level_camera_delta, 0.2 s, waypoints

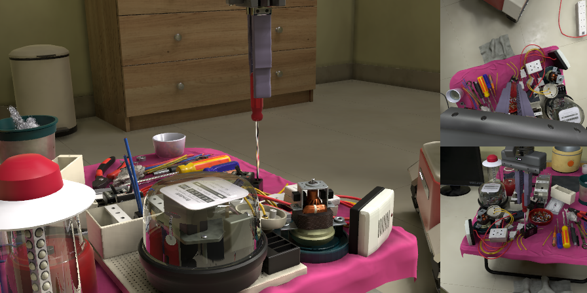R 55 133 779, 1 100 0, 13 0 -99, 15. Camera 307, -1 27 96, 100 3 0

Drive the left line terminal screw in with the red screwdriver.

R500503498500530500491
